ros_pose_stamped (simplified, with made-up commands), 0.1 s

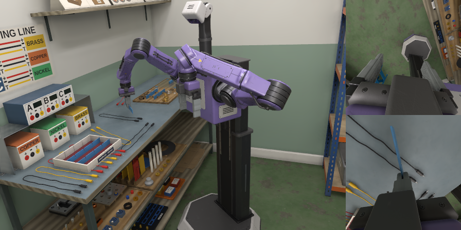R 323 -509 95, 0 -1 -100, -99 11 0, 2. L 318 281 302, 0 0 -100, 0 -100 0, 94. Base. Camera 840 1213 714, -40 -84 -37, -88 46 -8
right_pose: {position: {x: 0.3231, y: -0.5091, z: 0.0949}, orientation: {x: 0.669, y: -0.744, z: 0.002, w: 0.003}}
right_gripper: {position: 0.0023}
left_pose: {position: {x: 0.3176, y: 0.2810, z: 0.3019}, orientation: {x: -1.000, y: 0.000, z: 0.000, w: 0.001}}
left_gripper: {position: 0.0940}
base: {forward: 0.0000, left: 0.0000, turn_left: 0.000}

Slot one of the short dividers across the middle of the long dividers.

right_pose: {position: {x: 0.3777, y: -0.4561, z: 0.0938}, orientation: {x: 0.716, y: -0.698, z: -0.001, w: -0.001}}
right_gripper: {position: 0.0005}
left_pose: {position: {x: 0.3176, y: 0.2810, z: 0.3019}, orientation: {x: -1.000, y: 0.000, z: 0.000, w: 0.000}}
